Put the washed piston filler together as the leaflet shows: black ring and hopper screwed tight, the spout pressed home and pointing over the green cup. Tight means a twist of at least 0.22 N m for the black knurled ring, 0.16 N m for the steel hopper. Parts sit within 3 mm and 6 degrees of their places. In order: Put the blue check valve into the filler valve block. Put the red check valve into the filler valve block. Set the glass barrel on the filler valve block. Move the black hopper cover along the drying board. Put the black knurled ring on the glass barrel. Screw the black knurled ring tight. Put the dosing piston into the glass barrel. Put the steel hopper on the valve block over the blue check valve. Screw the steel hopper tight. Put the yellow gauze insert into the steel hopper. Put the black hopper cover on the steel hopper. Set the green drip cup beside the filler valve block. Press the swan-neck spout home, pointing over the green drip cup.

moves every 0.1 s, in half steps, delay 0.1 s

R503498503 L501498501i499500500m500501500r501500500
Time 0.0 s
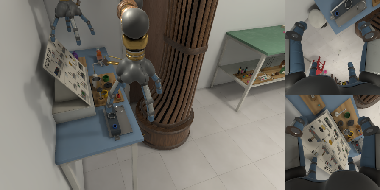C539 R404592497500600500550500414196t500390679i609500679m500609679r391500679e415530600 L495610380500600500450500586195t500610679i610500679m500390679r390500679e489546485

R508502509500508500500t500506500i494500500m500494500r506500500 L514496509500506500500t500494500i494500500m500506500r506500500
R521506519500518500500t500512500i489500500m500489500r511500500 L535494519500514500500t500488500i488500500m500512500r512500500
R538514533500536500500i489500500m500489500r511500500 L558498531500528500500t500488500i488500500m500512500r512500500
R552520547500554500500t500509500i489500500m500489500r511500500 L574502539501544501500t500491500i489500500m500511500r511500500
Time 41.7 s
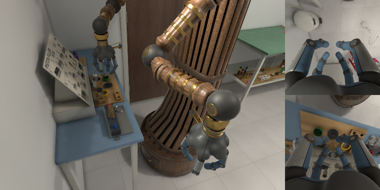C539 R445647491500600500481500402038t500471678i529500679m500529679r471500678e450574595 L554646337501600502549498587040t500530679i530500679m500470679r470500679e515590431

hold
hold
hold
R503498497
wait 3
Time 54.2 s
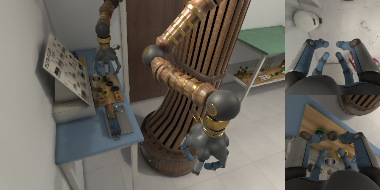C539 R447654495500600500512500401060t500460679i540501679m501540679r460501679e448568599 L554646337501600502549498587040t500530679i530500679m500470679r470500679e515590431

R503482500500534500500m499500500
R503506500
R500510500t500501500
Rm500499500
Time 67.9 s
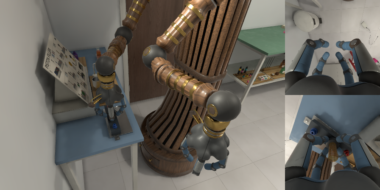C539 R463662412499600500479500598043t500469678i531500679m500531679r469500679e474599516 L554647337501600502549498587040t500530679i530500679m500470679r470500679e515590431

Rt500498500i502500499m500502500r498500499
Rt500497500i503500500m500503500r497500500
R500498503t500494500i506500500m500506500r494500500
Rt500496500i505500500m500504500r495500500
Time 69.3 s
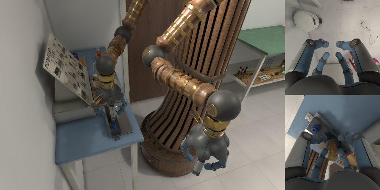C539 R463662412500600500464500593055t500463678i538500679m500537679r462500679e473598516 L554647337501600502549498587040t500530679i530500679m500470679r470500679e515590431

R499498504500396500500e456470501
R500498503500394500500
R500498503501394499500e453464495
R503498503501392499500
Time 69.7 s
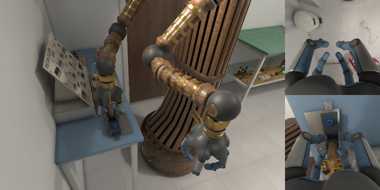C539 R462662412499600500410499543055t500463678i538500679m500537679r462500679e464593517 L554647337501600502549498587040t500530679i530500679m500470679r470500679e515590431

R500496503501392499500e455460494
R500498503500394497500
R500498503500396497500e459458492
R500498503500396497500
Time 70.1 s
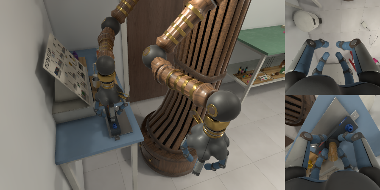C539 R463662412499600500407499463055t500463678i538500679m500537679r462500679e454585516 L554647337501600502549498587040t500530679i530500679m500470679r470500679e515590431

R499496501500398500500e465458487
R501498501500398500500
R501498501501398499500e470458487
R500498503501398499500
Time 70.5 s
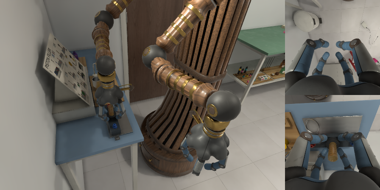C539 R463662412499600500462500407055t500463678i538500679m500537679r462500679e446576514 L554647337501600502549498587040t500530679i530500679m500470679r470500679e515590431

R500496503501398499500e475458485
R501498501500398497500
R501498501499400499500e479460484
R501498504500402500500
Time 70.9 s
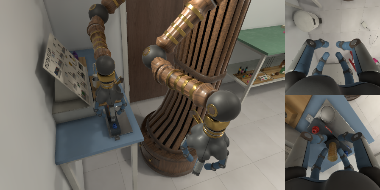C539 R462662412500600500539500408055t500463678i538500679m500537679r462500679e441567511 L554647337501600502549498587040t500530679i530500679m500470679r470500679e515590431

R500496503500402500500
R501496501500402500500e486464480
R500498503500404500500
R500498503501404499500
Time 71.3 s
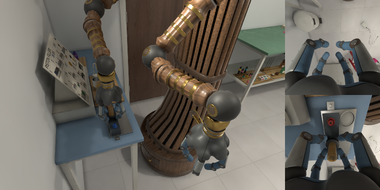C539 R463662412499600500592500461055t500463678i538500679m500537679r462500679e437558508 L554647337501600502549498587040t500530679i530500679m500470679r470500679e515590431

R500498503501402499500e492468480
R501498501500402500500
R500498503500404500500e495470483
R500498503500404500500
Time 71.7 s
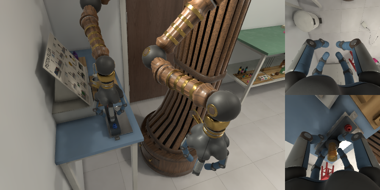C539 R463662412500600500594500534055t500463678i538500679m500537679r462500679e434551504 L554647337501600502549498587040t500530679i530500679m500470679r470500679e515591431

R500498503500402500500
R501498504500402500500e496474484
R503496503500406497500
R500496503500410500500e498464477
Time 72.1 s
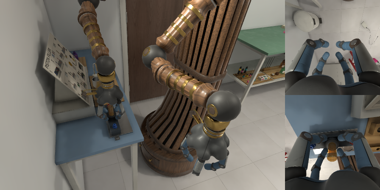C539 R463662413499600500545500589055t500463678i538500679m500537679r462500679e433545501 L554647337501600502549498587040t500530679i530500679m500470679r470500679e515591431

R500498503500422500500
R501498501500440500500e502482487
R500500503500466500500
hold
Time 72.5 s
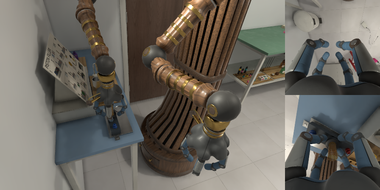C539 R463662413499600500488500599055t500463678i538500679m500537679r462500679e433539498 L554647337501600502549498587040t500530679i530500679m500470679r470500679e515590431

hold
hold
Rt500504500i495500500m500496500r505500500
hold
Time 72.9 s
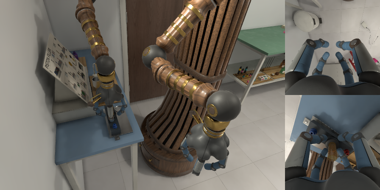C539 R462662413499600500483500599055t500463678i538500679m500537679r462500679e433538497 L554647337501600502549498587040t500530679i530500679m500470679r470500679e515590431

Ri495500500m500496500r505500500
Rt500504501i495500500m500495500r505500500
Ri495500500r505500500
Rt500501500i495500500m500495500r501500500
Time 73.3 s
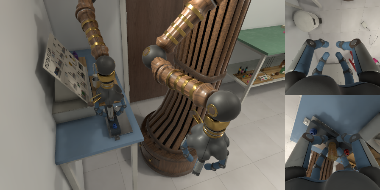C539 R463662412499600500483500599045t500467679i532500679m500532679r467500679e433538497 L554647337501600502549498587040t500530679i530500679m500470679r470500679e515590431

R500498503t500502499i497500499m500498499r504500498
Rt500508497i489500495m500490496r512500495
Rt500514494i482500491m500483492r520500491
Rt500515493i479500489m500480490r523500489
R500498503500510500500r522499489
R500498503500532500500
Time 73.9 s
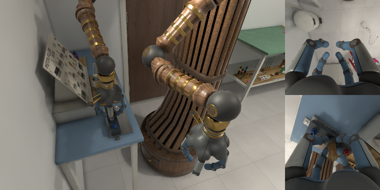C539 R463662412500600500484500599041t500469679i530500679m500530678r469501679e433538497 L554647337501600502549498587040t500530679i530500679m500470679r470500679e515590431

R501498504500556500500e503532517
R500498503500580500500e505550528
R500498503499594501500
R500498503499598501500
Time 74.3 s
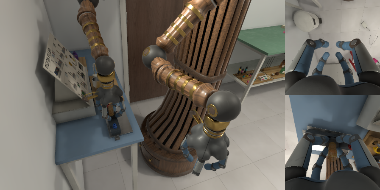C539 R463662412500600500533499594041t500469679i530500678m500530678r469500679e433545501 L554647337501600502549498587040t500530679i530500679m500470679r470500679e515590431

R500498503500598500500e507528513
R500498503500598500500
R500498503499598501500
R500498503500598503500e511530509
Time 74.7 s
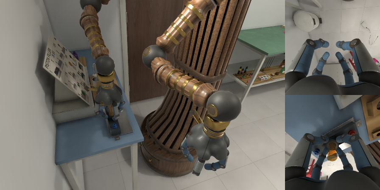C539 R463662412500600500584500554041t500470678i530500678m500530678r469500679e435552505 L554647337501600502549498587040t500530679i530500679m500470679r470500679e515590431

R500498503501598501500
R500498503500598500500
R500498503499598501500e513532513
R500498503499598501500
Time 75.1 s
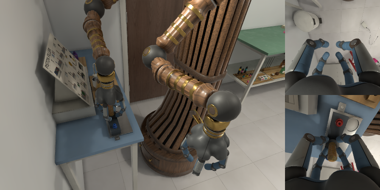C539 R463662412500600500596500472041t500470678i530500678m500530678r469501679e437560509 L554647337501600502549498587040t500530679i530500679m500470679r470500679e515590431

R500498503500598500500
R500498503500598500500e520534509
R500498503500600500500
R500498503500602500500
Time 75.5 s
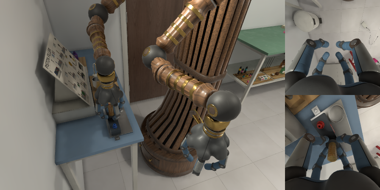C539 R463662412500600500551500414041t500470678i530500678m501530678r470501679e441567512 L554647337501600502549498587040t500530679i530500679m500470679r470500679e515591431

R500498503501602501500e527536507
R500498503500602503500
R501498504499602501500e528536509
R501498504500602500500m498480490r520498490
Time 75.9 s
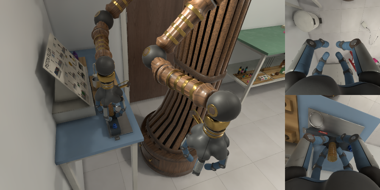C539 R463662412500600500484500401041t500470678i530500678m501530678r470501679e447576514 L554647337501600502549498587040t500530679i530500679m500470679r470500679e515590431

R501498504500602500500
R501498504500602503500e535536505
R501498504500604503500
R501498504500606500500e540534501
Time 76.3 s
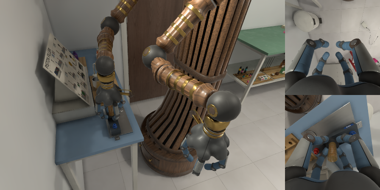C539 R463662412500600500413500450041t500470678i530500679m500530678r470500679e455585516 L554647337501600502549498587040t500530679i530500679m500470679r470500679e515590431

R501498504500608500500
R501498504499608501500e540530498
R501498504500608503500
R503498503501606501500
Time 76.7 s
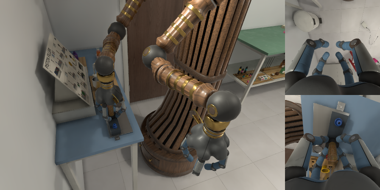C539 R462662412500600500405500531041t500469679i530500679m500529678r470500679e464593517 L554647337501600502549498587040t500530679i530500679m500470679r470500679e515590431

R503498503500606500500e538522493
R503498503499604501500
R503498503500586503500
R503498503501566501500m500482491r521500490e520508492
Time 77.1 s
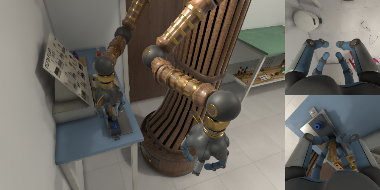C539 R462662412501600500449500586041t500469679i530500678m500529678r470499679e473599516 L554647337501600502549498587040t500530679i530500679m500470679r470500679e515590431

R503498503500540500500
hold
hold
Rt500513494i482500492m499484492r519500491
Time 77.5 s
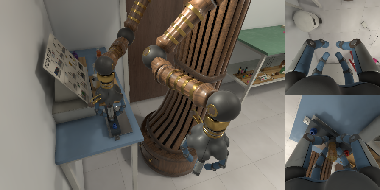C539 R462662413501600500480500598041t500469679i530500678m500529678r470500679e477600516 L554647337501600502549498587040t500530679i530500679m500470679r470500679e515590431

Rt500506498i492500497m500492497r509500497
Rt500499500i501500500m500501500r499500500
Rt500499500
Rt500499500i501500500m500502500r499500500
Rt500498500i502500500m500502500r498500500
Rt500497500i504500500m500504500r496500500
Rt500495499i506500499m500505500r494501499
Rt500497499m500505500r496501499
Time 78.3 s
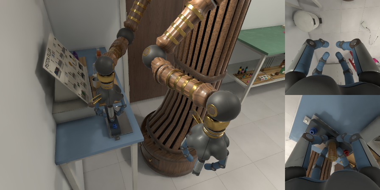C539 R462662413500600500479500598048t500465679i533499679m500532678r466499679e477600516 L554647337501600502549498587040t500530679i530500679m500470679r470500679e515590431

Ri503500500
Rr499500500
hold
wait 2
R500498503499494501500
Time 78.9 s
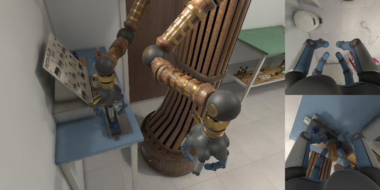C539 R463662413500600500479500598056t500462678i538499679m500537678r462500678e477600516 L554647337501600502549498587040t500530679i530500679m500470679r470500679e515590431

R500498503500478500500
R501498501500460500500
R501498501500434500500e472482500
R501498504500410500500
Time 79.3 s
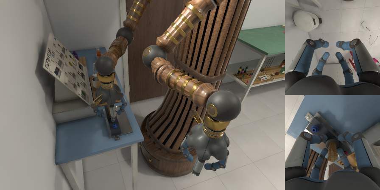C539 R462662412500600500463500593056t500462678i538499679m500537678r462500678e475600516 L554647337501600502549498587040t500530679i530500679m500470679r470500679e515590431

R499498504500400500500e456474501
R501498501500396500500
R499498501499396499500e455468499
R500498503500396497500
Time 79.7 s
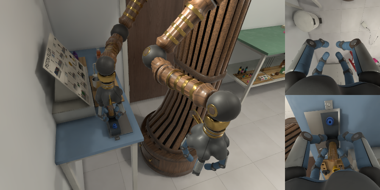C539 R463662412499600500410499543056t500462678i538499679m500537679r462500678e467595517 L554647337501600502549498587040t500530679i530500679m500470679r470500679e515590431

R500496503501396499500e455464494
R501498504501396499500
R500498503501396499500e458462494
R501498501499396499500
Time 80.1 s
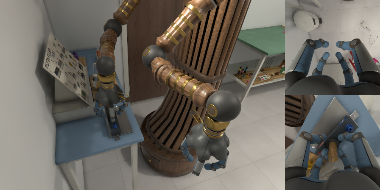C539 R463662413499600500407499464056t500462678i538499679m500537679r462500678e457588517 L554647337501600502549498587040t500530679i530500679m500470679r470500679e515590431

R499496501499396499500e462458490
R500498503501396499500
R500498503501396499500e466456485
R501498501501396499500
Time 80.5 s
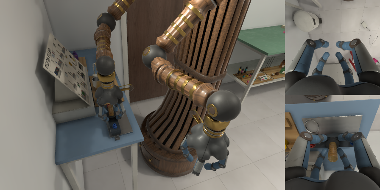C539 R462662412499600500452500412056t500462678i538499679m500537679r462500678e449579515 L554647337501600502549498587040t500530679i530500679m500470679r470500679e515590431

R500496503500398500500e471458484
R500496503499400499500
R500496503500402497500
R501498501501402499500e480460480
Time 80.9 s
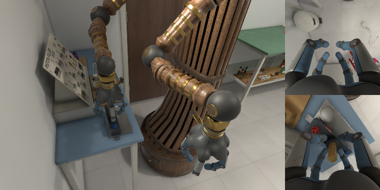C539 R463662413499600500539500408056t500462678i538499679m500537679r462500678e442570513 L554647337501600502549498587040t500530679i530500679m500470679r470500679e515590431

R501498501500400500500
R501498501500400500500
R500498503500402500500e485462481
R500498503500402500500
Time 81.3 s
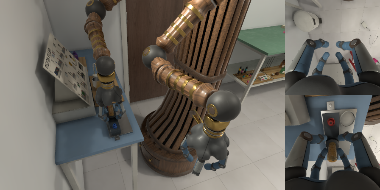C539 R463662412500600500592500461056t500462678i538499679m500537679r462500678e438562509 L554647337501600502549498587040t500530679i530500679m500470679r470500679e515591431

R500496503500402500500
R501498501501402499500e492468483
R501498501501404499500
R500498503500406500500e493470484
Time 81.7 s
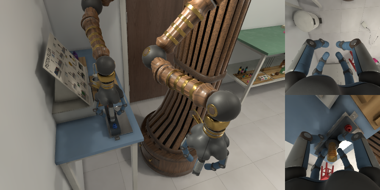C539 R463662412500600500594500535056t500462678i538499679m500537679r462500678e435554505 L554647337501600502549498587040t500530679i530500679m500470679r470500679e515591431

R500498503499408499500
R500498503500422500500
R500498503500442500500
R501498504500466500500
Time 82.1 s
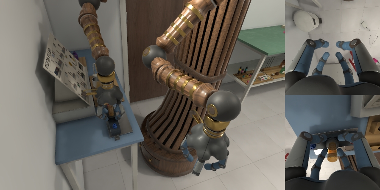C539 R462662412500600500551500586056t500462678i538499679m500537678r462500678e434548503 L554647337501600502549498587040t500530679i530500679m500470679r470500679e515591431

hold
hold
R501498501
hold
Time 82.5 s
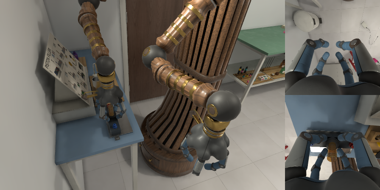C539 R462662413499600500538500593056t500462678i538499679m500537678r462500678e434547502 L554647337501600502549498587040t500530679i530500679m500470679r470500679e515591431

hold
Rt500504500i495501500m500496500r504500500
hold
Rm500496500
Rt500504500i495500500m500496500r504500500
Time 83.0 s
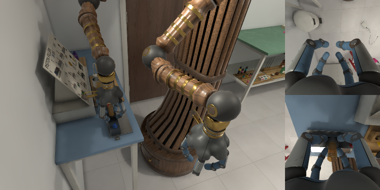C539 R463662412500600500538500593049t500466678i534500679m500534679r465500678e434547502 L554647337501600502549498587040t500530679i530500679m500470679r470500679e515591431

Ri495500500m500496500r504500500
Rt500504500i495500500m500496500r504500500
Rt500501500i497500499m500498499r502500499
Rt500506497i490500495m500490495r510500495
Rt500511494i482500490m500483491r517500491
Rt500513493i480500489m500480490r520500490
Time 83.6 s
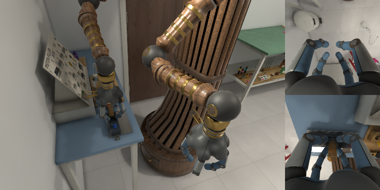C539 R463662412500600500538500593045t500468679i531500679m500532679r467500679e434547502 L554647337501600502549498587040t500530679i530500679m500470679r470500679e515591431

R500498503500514500500i481500490m500481491r519500491e501498499
R500496503500544500500
R500496503500570500500i482500491
R501496504499588501500e505526511
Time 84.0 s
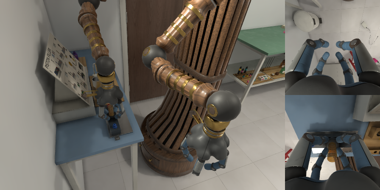C539 R462662412500600501551500586041t500469678i530500678m500530678r469500678e434548502 L554647337501600502549498587040t500530679i530500679m500470679r470500679e515590431

R501496501499596501500
R501498501500598500500e510530513
R500496503500598500500
R500496503499598501500
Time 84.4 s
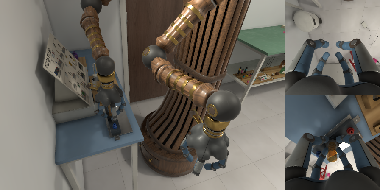C539 R463662412500600500595500531041t500469678i530500678m500530678r469500678e435554506 L554647337501600502549498587040t500530679i530500679m500470679r470500679e515590431

R500498503499598501500e513532513
R500496503500598500500
R500496503500598500500
R500498503500598503500e517532509
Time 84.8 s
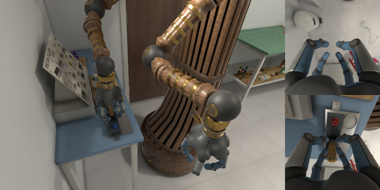C539 R463662413500600500591500458041t500469677i530500678m500530678r469500678e438562509 L554647337501600502549498587040t500530679i530500679m500470679r470500679e515590431

R500498503500598503500
R500496503500600500500
R500498503500602500500e524536510
R500498503500602503500
